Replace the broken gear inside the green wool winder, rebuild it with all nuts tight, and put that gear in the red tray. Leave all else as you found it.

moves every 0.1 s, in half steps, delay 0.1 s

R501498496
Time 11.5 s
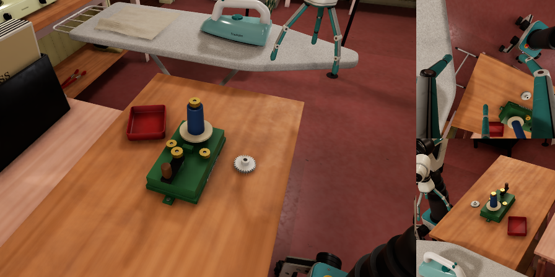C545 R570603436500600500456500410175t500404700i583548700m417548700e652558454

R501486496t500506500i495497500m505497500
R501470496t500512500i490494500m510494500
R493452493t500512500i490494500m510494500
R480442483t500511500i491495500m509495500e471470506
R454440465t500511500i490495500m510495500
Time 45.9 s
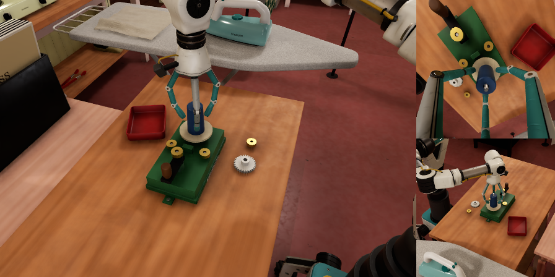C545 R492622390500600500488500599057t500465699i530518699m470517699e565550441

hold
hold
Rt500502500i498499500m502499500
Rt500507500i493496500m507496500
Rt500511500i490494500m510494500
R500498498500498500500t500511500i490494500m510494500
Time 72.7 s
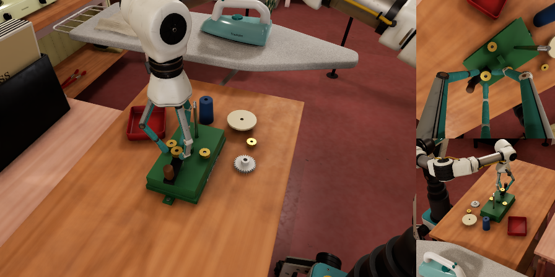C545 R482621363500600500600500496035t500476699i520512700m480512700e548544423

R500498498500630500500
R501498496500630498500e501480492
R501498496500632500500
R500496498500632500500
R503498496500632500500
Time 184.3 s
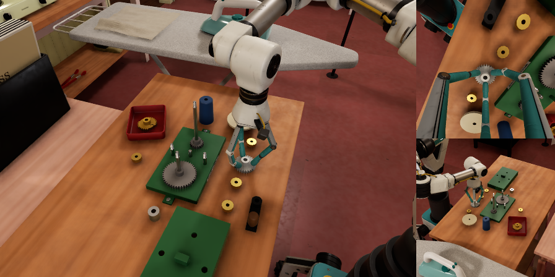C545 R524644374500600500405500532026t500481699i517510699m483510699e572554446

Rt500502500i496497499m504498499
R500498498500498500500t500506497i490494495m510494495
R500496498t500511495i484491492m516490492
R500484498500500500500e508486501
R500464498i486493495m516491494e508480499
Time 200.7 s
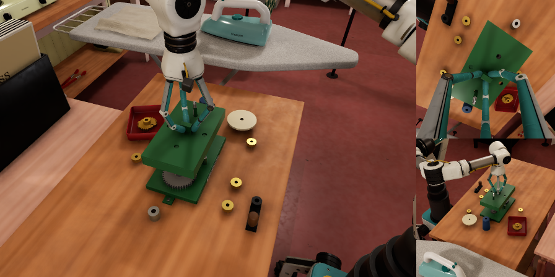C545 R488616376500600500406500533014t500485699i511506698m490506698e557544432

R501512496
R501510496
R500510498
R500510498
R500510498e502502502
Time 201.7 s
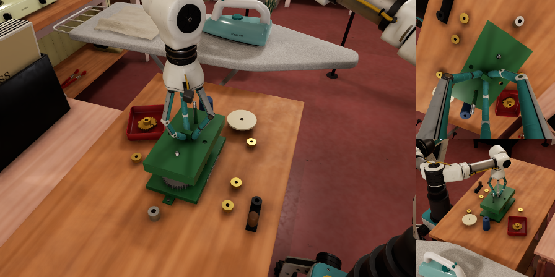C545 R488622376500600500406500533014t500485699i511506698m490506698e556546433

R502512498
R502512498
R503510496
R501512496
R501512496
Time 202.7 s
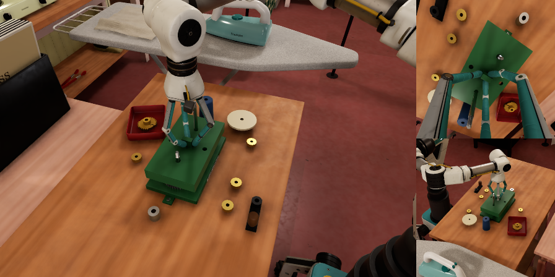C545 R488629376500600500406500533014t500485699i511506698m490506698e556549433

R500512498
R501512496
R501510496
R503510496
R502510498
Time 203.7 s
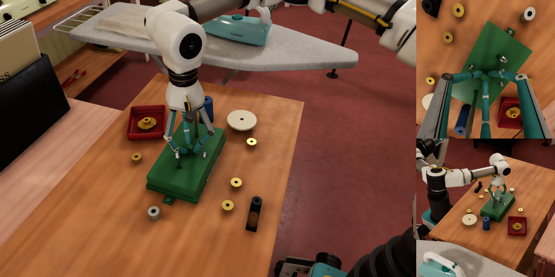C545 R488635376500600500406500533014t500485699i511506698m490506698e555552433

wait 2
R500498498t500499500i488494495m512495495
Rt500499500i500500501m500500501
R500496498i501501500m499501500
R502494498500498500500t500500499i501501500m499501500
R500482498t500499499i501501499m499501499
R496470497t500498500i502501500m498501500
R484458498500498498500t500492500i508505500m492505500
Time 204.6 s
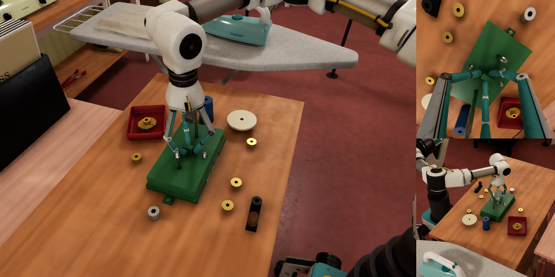C545 R488634376500600500405500533019t500482699i514508698m488507698e555552434

R467456501499496496500i508505501m491505501
R439464503497496495500t500495500i506504501
R414476506497496495500m497502501
R392494507497496495500e441514435
R381510509497494495500e429524419
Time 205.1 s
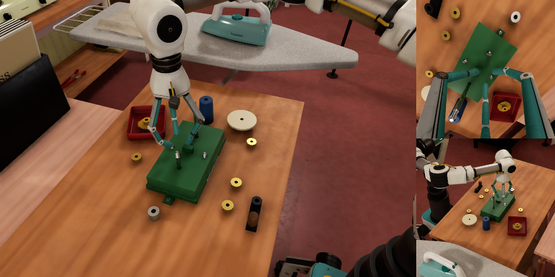C545 R479627377502600498405503531037t500474699i522513699m479512699e551551428

R383526510497494495500m499501500e428534411
R394538509497494495500
R414544506496496497500
R439546505496496497500
R463540503
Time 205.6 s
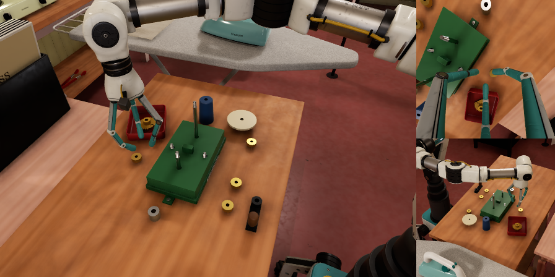C545 R456632379508600495404509527039t500474699i522513699m477513699e536557410

R484532502498498500500
R494518499
R500508498
hold
hold
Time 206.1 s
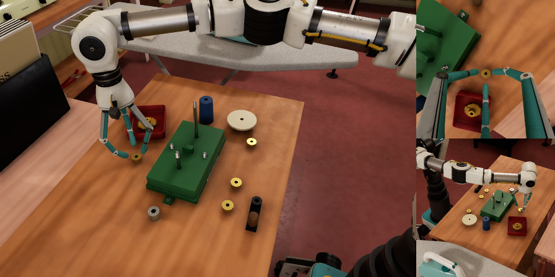C545 R451639379509599493404510525039t500474699i522513699m477513699e533562404

hold
R502508498
R505518497
R505530497
R503532496
R502528498
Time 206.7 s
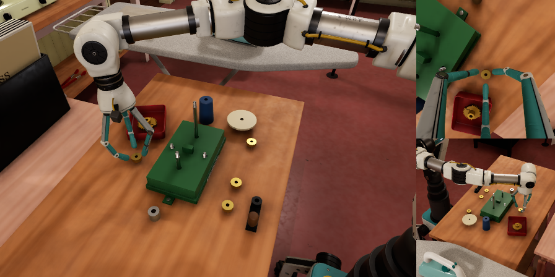C545 R451642379508599493404510525039t500474699i522513699m477513699e533564405

R502520498
R502510498
hold
hold
hold
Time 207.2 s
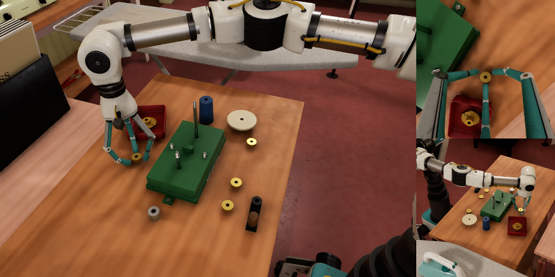C545 R451646379508599493404510525039t500474699i522513699m477513699e533566405

Rt500502500i499499500m502499500
R502498498500498500500t500508500i494496500m507496500
Rt500511500i491494500m510494500
Rt500501500i499499500m501499500
Rt500505498i492496497m507496497
R501496496t500511496i485492495m514492495
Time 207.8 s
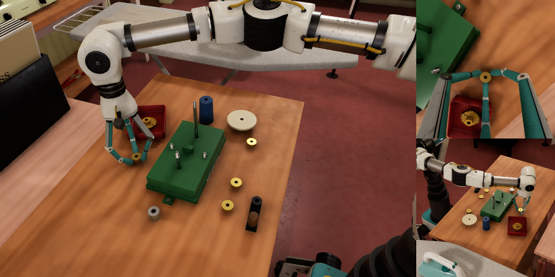C545 R451646379508599493403510524026t500481699i517510699m483510699e533566405

R503484496t500516495i481489493m519489493
R505466497502498500500
R516448498502492500500t500511497i486491495m514491495
R533436499500484500500t500509497i489493496m511493496
R557432500500476500500
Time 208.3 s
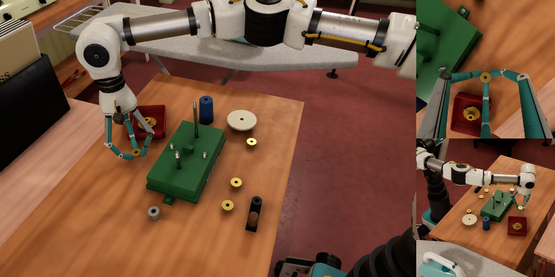C545 R452641379508599494403510522022t500483699i515509699m485509698e533564405

R577432501500474500500
R591440501500472500500i489492496
R593452499500472500500i488492496m512492496
R583472500500474498500t500511497i486491495m513491495
R569488500500476498500t500513496i484490494m515490494
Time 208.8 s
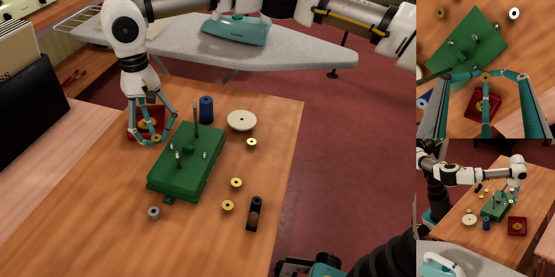C545 R469629380508600496400508503022t500483698i515509699m485509699e543555420

R545504498500482498500t500511497i486491495m513491495
R523512497t500509498i489492496m510492496
R508512497
hold
Rt500510497i489493496m511493496
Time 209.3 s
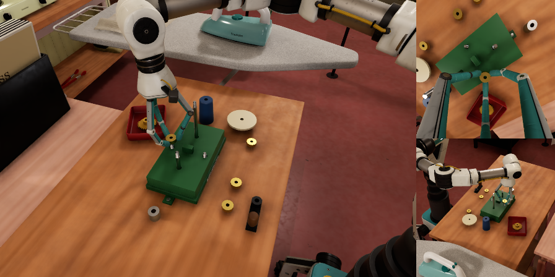C545 R476630380509600497401509493022t500482699i515508699m485508699e547554426

hold
hold
R501498496
R499500496
R499502496
R501506496
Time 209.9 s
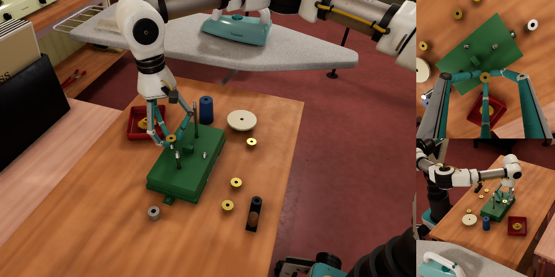C545 R476630380510599497401509493022t500482699i515508699m485509699e547555426

R501508496
R502508498
R500508498
R500508498
R500508498
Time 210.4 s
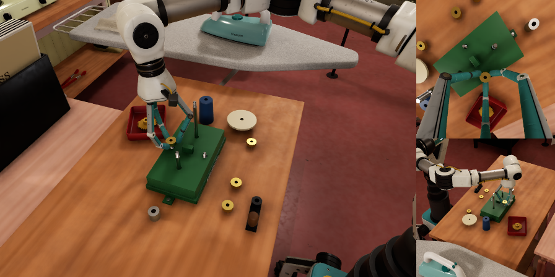C545 R476632380510599497401509493022t500482699i515508699m485509699e547556426

R501508496
R503506496e498500498
hold
Rt500511496i487491495m512491495
Rt500510497i489492496m510492496
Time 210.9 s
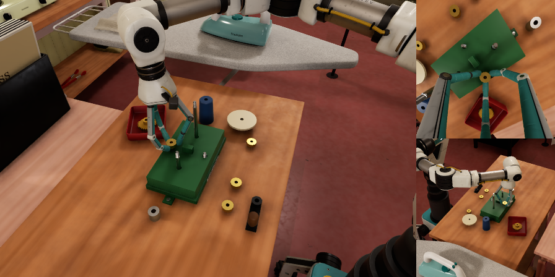C545 R476634380510599497401509493022t500482699i515508699m485509698e547556425

R500500498t500511496i488491495m512491495
Rt500513496i486490494m514490494
Rt500515495i483488493m517488493
R502498498i482488493
R502498498500502500500t500516495
R502498498500512500500
R502498498502528498500t500513496i486490494m514490495
R502498498507564497500t500510497i489491496m510491496
R502498498511598495500
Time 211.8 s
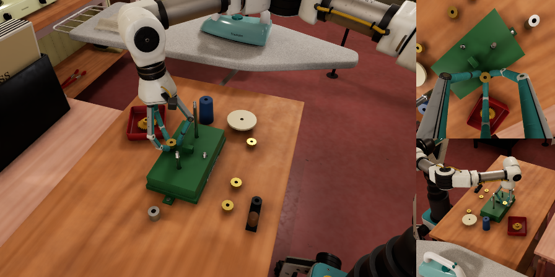C545 R476634380509599496400509499021t500483698i515508698m486509698e547556426

R502498498513622496500t500512496i486491494m512489495
R503498496513630496500t500514496i483490494m514488495e500488498
R503498496513634496500t500516495i481489492m516487493
R503498496513634496500i482488493
R503498496513634494500
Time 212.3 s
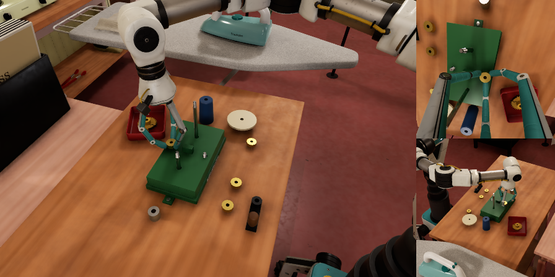C545 R476634380510599496432509572021t500483698i515508698m485509699e547553425

R503498496513634494500
R501498496513634494500e499486494
R501498496515634496500
R501498496515634496500
R501498496515634496500
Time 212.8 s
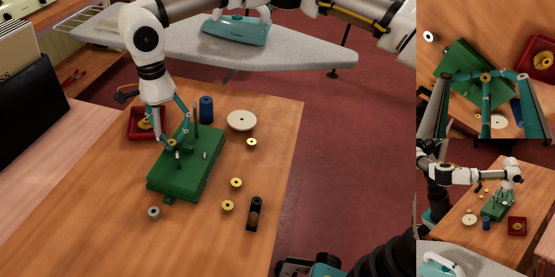C545 R476634380510599496522502597021t500483698i515508698m485509699e547550425

R501498496513634494500t500509498i489491496m511489495
R501498496513634494500t500511497i487490495m513487494
R501498496513634494500t500510497m512488494e499482492
R501498496513634496500t500512497i485489494m514487493
R501498496513634496500t500513496i483488493m516486492
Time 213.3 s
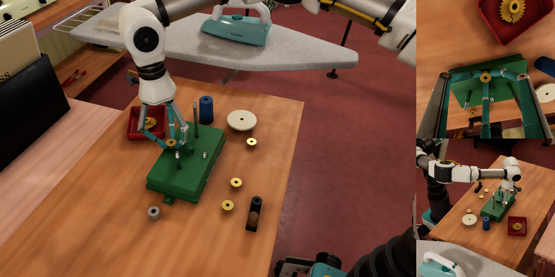C545 R476634380510599496593492536022t500483698i515509699m485509699e547547424

R500498498513636496500t500514496i481487493m517485492
R500498498513636494500i481487492
R500498498513636494500
R500498498513634494500e496480487
R500498498513634494500t500509498i488491495m511489495
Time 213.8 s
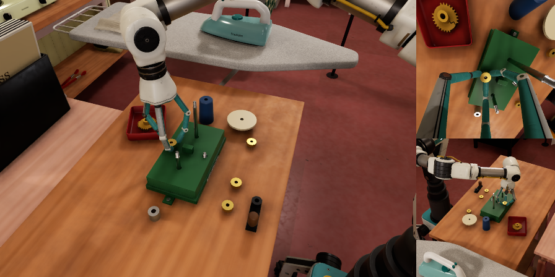C545 R476634380509599496581490442021t500483698i515509699m486509699e547543422

R500498498513634494500t500510498i485489494m513487494
R500498498513634494500t500509498i487491495m511489495
R500498498513634496500t500511497i484490494m512488494
R500500498513634496500t500513496i482489492m514486493e501494496
R500500498513634496500t500511496i484490493m512488494
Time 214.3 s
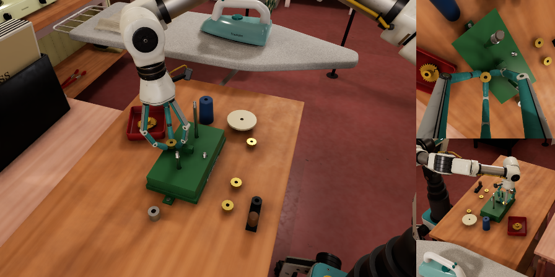C545 R476634380510599496496497400022t500483699i516508699m486509699e547538420

R502498498513632494500t500513496i482489492m513487493
R502498498511616495500t500510498i487492495m509489496
R502498498509594495500
R502498498507560497500t500511497i486491494m510489495
Rt500511497i487492495m510490496
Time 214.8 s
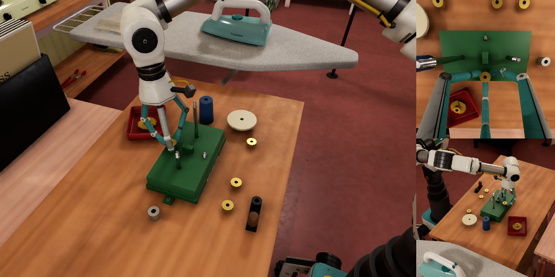C545 R476634380509600497420505440022t500482699i515508699m485508698e547534418

Rt500512496i485490494m512489495
Rt500514496i483489493m514488494
Rt500512496i486490494m512489495
Rt500513496i484489493m514488494
Rt500507498i492494497m507494497
R502496498t500500501i499500500m500500501
R500490498500494500500t500499500i501500500m499500500
R498482500498484502500t500498500i501501500m499500500
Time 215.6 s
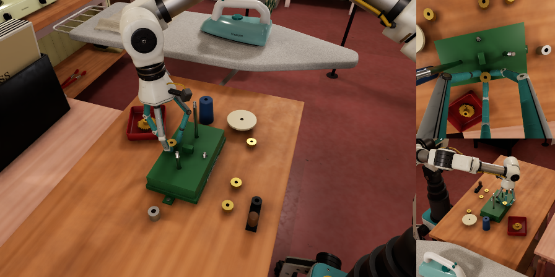C545 R476634380510599497413507451024t500482700i516509699m484509699e547534417

R496480499496458501500t500498499i501500499m498500499
R496482499492418503500t500497500i502501500m498501500
R498492498489386505500i502501500
R500498498487368504500t500498500i503502500m498502500
R502498498487362506500t500498500i502501500m498502501
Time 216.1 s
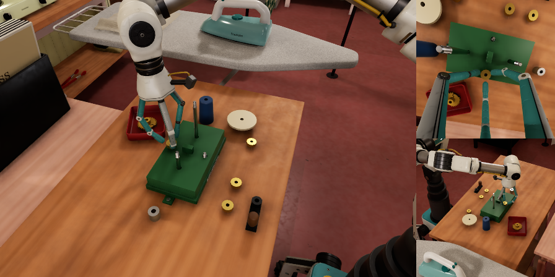C545 R475632380510599497447502416030t500478699i519511699m482510699e547535418

R500498498487360506500
R500498498487360504500
R500498498487360504500m499500500
R501498496487360504500e499526508
R503498496485360506500
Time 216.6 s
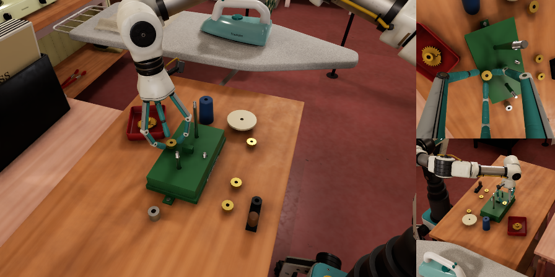C545 R475632381510599496544493410034t500476699i520511699m480512699e547541422

R503498496485360506500
R502498498487360504500
R500498498487360504500
R500498498487360506500e497518504
R501498496487360506500
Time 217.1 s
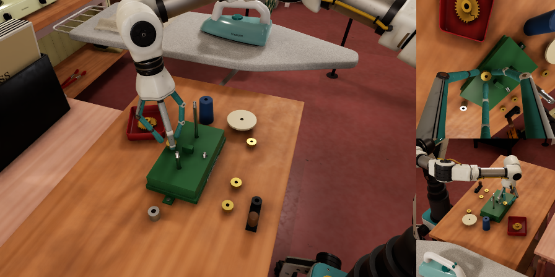C545 R475632380510599496599490492034t500476699i520511699m479512699e547546423

R502498498487360506500
R503498496487360504500
R500498498485360504500
R500498498485360504500
R500498498485360506500
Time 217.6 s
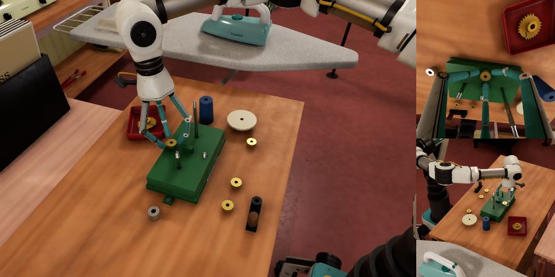C545 R475632380510599496559497581034t500476699i520511699m479512699e547550424

R501496496487358506500e500512502
R503498496487358506500
R501498496487360506500
R500498498487360504500
R500498498487360504500
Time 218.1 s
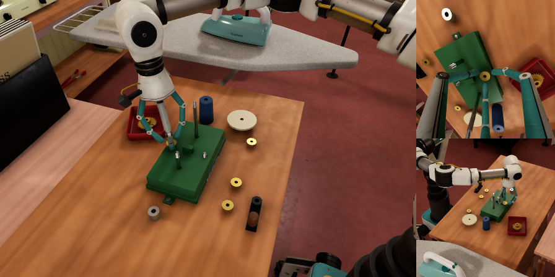C545 R475632380510599496461507592034t500476699i520511699m479512699e547553425

R500496498487360504500
R503498496485360504500e500512502
R502498498485360504500
R502500498487376504500
R503504496491408505500
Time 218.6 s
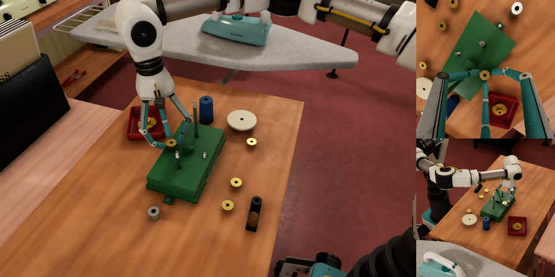C545 R475632380510599496402510514034t500476699i520511699m479512699e547556425

R505508497495442503500
R505512497498470502500
R505512497498486500500
hold
hold
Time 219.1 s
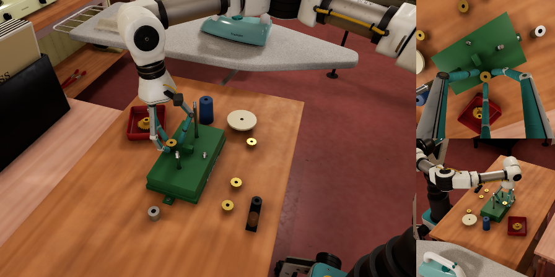C545 R476634380510599496403509479034t500476699i520511699m479512699e547558426

hold
hold
Rt500505500i496498500m505498500
R502498498502504500500t500510500i492496500m509495500
R502498498502512500500t500504499i495497499m506497499
R501498496504528499500t500499500i500500501m499500500
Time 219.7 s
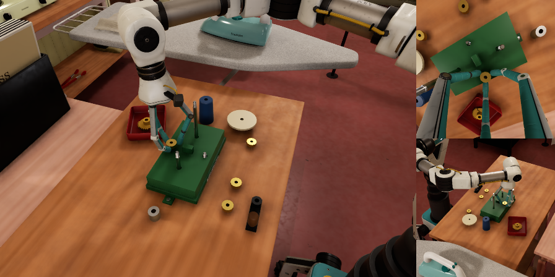C545 R476634380510599496403509480024t500482700i516509699m484509700e547558426

R501500496507564497500t500505498i493496497m507496497
R501498496511600495500t500512497i486492495m514491495
R500498498513624496500t500513497i486492495m515491495e500490498
R500498498513634496500
R500498498515638496500
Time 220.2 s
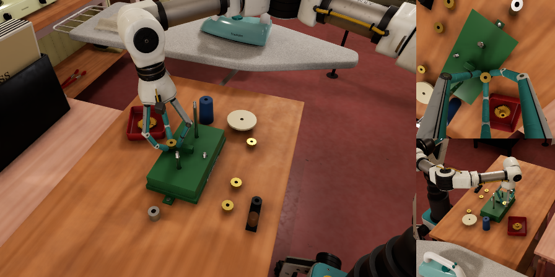C545 R476634380510599497408511538022t500482699i515507699m486509699e547557426

R500498498515638496500i486494495m513491495
R500498498515638496500m513490495
R500498498513638496500e500486498
R502498498513638496500t500511496i486496496
R502498498515638494500
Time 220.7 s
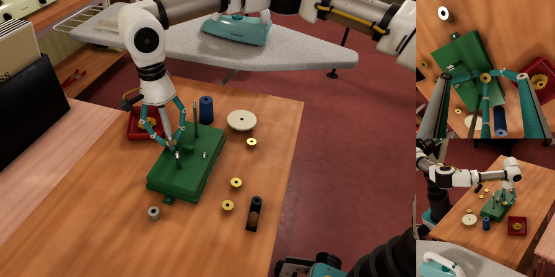C545 R476634380510599496483506598022t500483699i515507698m485510699e547555425

R502498498515638494500
R502498498515638494500t500512496i484494495m516487493
R502498498513638496500t500514496i482493494m518486492
R502498498513638496500t500515495i480492493m520485490e499486496
R502496498513638494500
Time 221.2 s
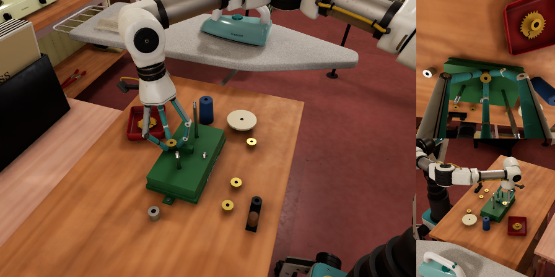C545 R476635380509599496574496567021t500483698i515508698m485510700e547552425

R503496496515638494500m520484490
R503498496515638494500t500512497i484494495m518486492
R503496496515638494500t500513496i481492493m520485490
R503498496513638494500t500514496i480492493m521484490e499482492
R503498496513638494500t500512497i483494494m518486492
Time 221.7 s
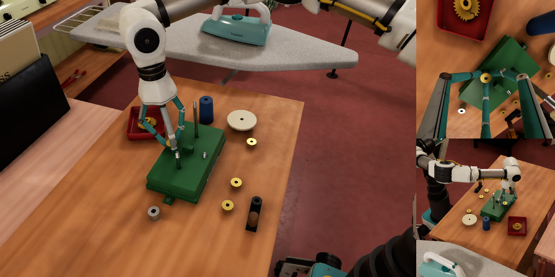C545 R476635380509600497596490473021t500484698i515508699m485509699e547548424

R503498496513638494500t500513496i480493493m519485491
R501498496513638494500t500512497i483494494m517486492
R501498496513638494500t500513496i480493493m519485491
R501498496513638496500t500514496i479492492m520484490
R501498496515638496500t500512497i482494493m517486492e498478488
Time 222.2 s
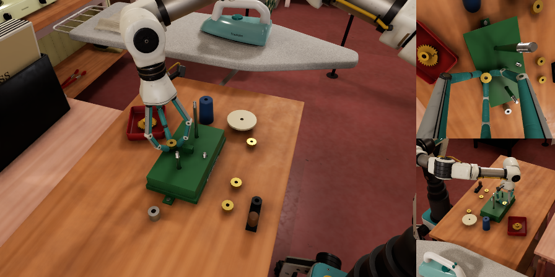C545 R476635380510599496528494404021t500483698i515508699m485509699e547543422

R501498496513638494500t500510497i484495494m514488493
R501498496513638494500t500509498i485496495m513488495
R501498496513634494500t500512497i483494494m516488494
R500498498513618496500t500514496i482492493m518489493
R500496498508596497500t500516495i480490492m521489492
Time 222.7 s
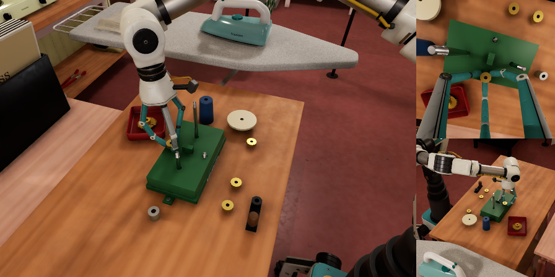C545 R476635380510599497435504424022t500483699i514509699m484507699e547538420

R500498498506560499500i481490492
R500498498502530498500i481489492
Rt500515495m521489492
hold
hold
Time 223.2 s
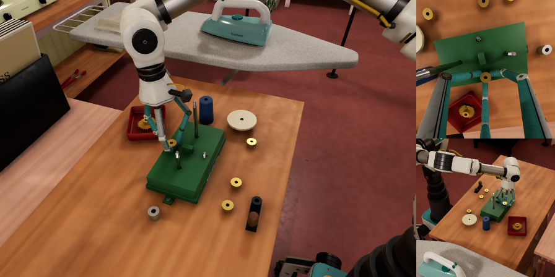C545 R476635380510599497413507452021t500483699i514509699m485507699e547536418

R501494496t500508498i490495497m511495497
R500492498500498500500t500500501i499500500m500500501
R498484498500490502500t500499500i501500500m499500500
R496476499498474502500t500499500i501501500m499501500
R496478499493438503500t500499499i502501499m499501499e498504502
R498486500492400503500t500498499m498502499
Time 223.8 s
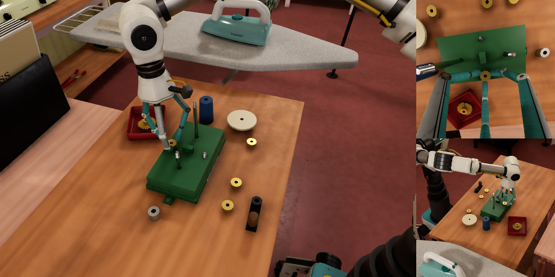C545 R475632380509599496417506444025t500480699i516510700m483508699e547536419

R500496498487374504500t500497500i504502500m497502500
R503498496487364504500t500497500m497502500
R502500498487360504500m498502501
R500498498487360506500
R502498498487360506500i501500500
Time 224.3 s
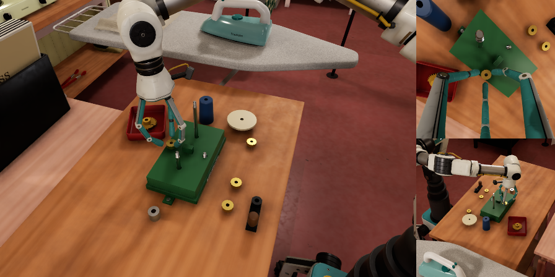C545 R475632380510599496494497400033t500477699i520512699m480511699e547539420

R500498498487360506500
R503498496487360504500
R501498496487360504500e497524506
R501498496487360504500
R502498498487358506500
